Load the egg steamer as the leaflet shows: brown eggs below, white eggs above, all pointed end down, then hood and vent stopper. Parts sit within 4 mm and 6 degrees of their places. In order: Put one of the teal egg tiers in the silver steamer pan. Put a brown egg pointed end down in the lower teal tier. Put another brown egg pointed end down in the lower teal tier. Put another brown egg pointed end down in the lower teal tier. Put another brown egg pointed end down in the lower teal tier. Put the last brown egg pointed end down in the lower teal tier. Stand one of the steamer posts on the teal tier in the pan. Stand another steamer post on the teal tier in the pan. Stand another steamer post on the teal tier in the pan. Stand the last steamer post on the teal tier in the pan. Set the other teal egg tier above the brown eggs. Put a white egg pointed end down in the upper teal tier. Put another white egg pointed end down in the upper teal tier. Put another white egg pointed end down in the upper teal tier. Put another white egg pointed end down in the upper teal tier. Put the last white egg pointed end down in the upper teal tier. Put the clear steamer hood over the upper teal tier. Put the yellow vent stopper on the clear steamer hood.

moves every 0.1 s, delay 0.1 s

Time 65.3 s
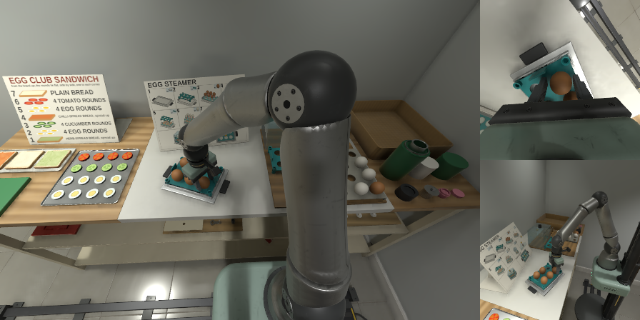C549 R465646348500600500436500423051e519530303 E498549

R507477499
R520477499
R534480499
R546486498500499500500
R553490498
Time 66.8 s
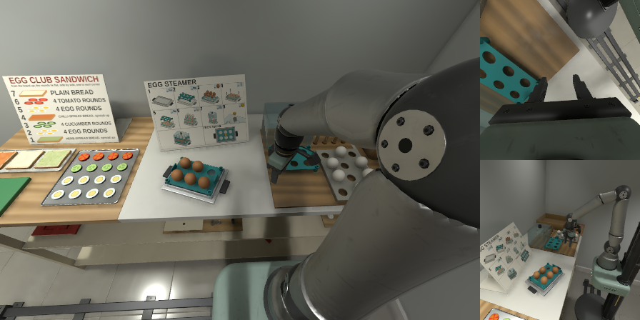C549 R537631345500600500439500421051e535520271 E498549

R555500499
R555500499500499499500
R555500498
R555501498
R555502498500499500500
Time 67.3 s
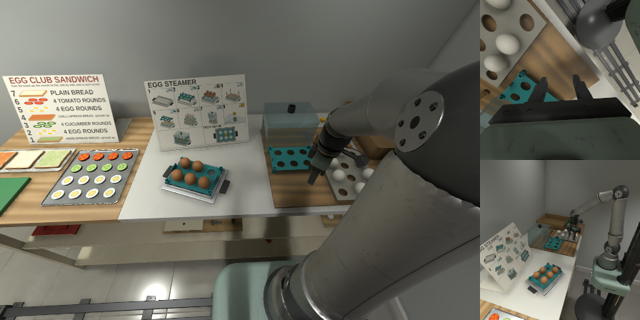C549 R568631344500600500440500420051e542521276 E498549

R555501498
R555501499
R555502498500499499500
R555503498
R555504498
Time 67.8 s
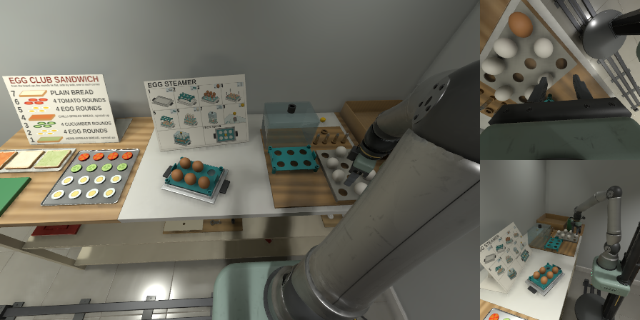C549 R599632343500600500442500419051e554524285 E498549

R554506499e531512513
R546508499
R534510498
R519508500
R508503500
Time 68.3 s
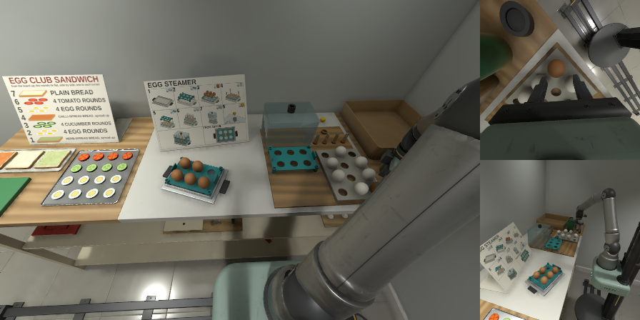C549 R623636342500600500442500419051e567530290 E498549

hold
hold
R499500500500499500500
hold
R500500500
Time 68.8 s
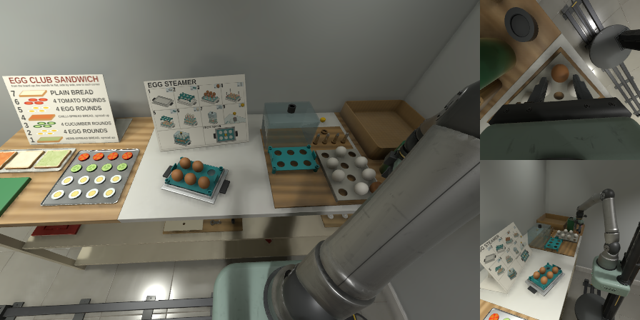C549 R624636342500600500442500418051e567530290 E498549

hold
hold
R500511501
R500521501
R500523501
R499518500
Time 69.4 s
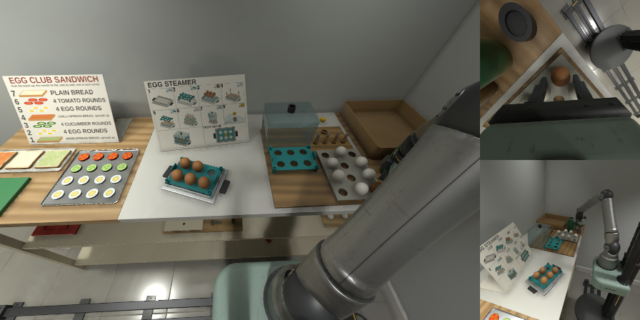C549 R624643343500600500442500418051e570532293 E498549

R500513500
R500508500
hold
R500501500
R500500500500501500487
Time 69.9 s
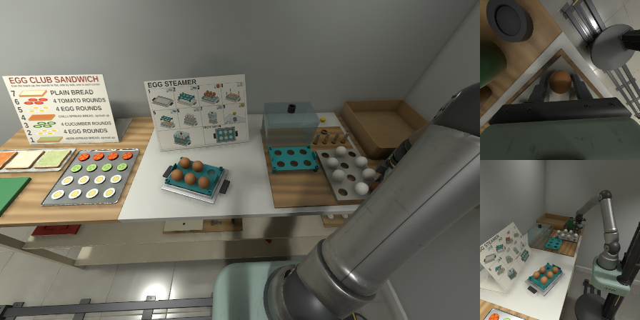C549 R624647343500600500442500418051e571533294 E498549

hold
hold
hold
R500498500
R500488500
R498475500500499500500
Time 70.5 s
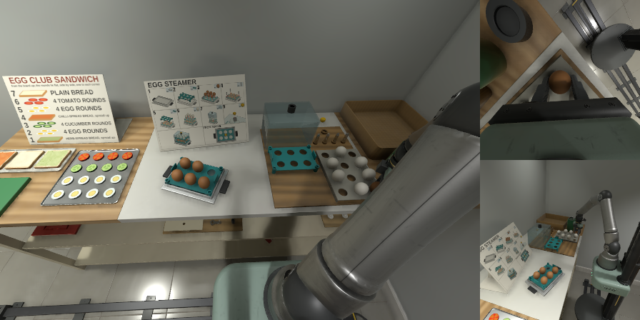C549 R624646342500600500442500419042e570533293 E498549

R490465501500498500500
R480462503500497500500
R466466505500495500500
R455473506500492500500
R450482506499491500500
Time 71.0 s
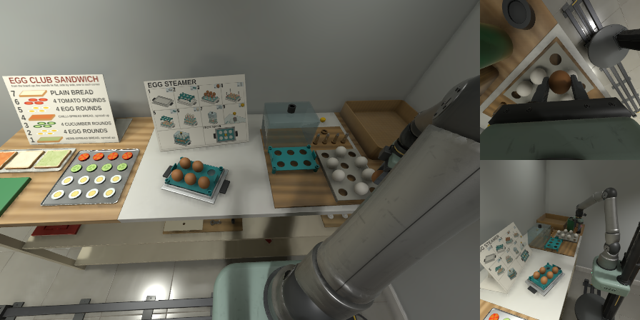C549 R612628344500600500447501415042e557525285 E498549

R447488507499491500500
R446492507500491501500
R445495507500491501500
R445498507500491500500
R445500508500491500500
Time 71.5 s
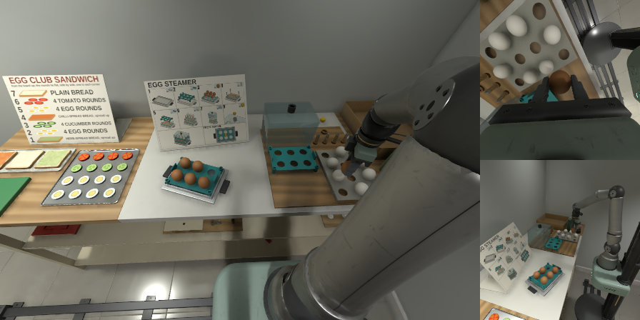C549 R582623348501600500463500407042e544521277 E498549

R445501507500491501500
R445502508500491501500
R445503508500491501500
R446504507500491500500
R446505507500492500500
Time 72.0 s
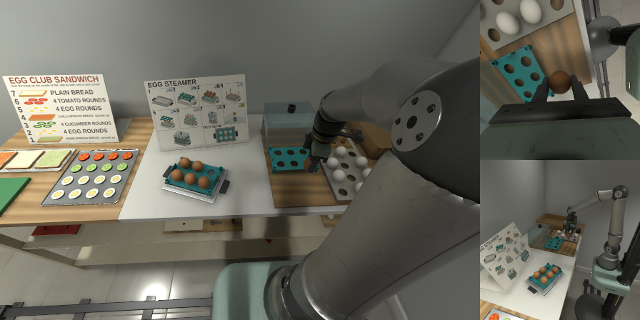C549 R552624352500600500480500402042e538520275 E498549

R446505507500492501500
R446505507500491501500
R446505507500491500500
R445506508500491500500
R445506508500491501500
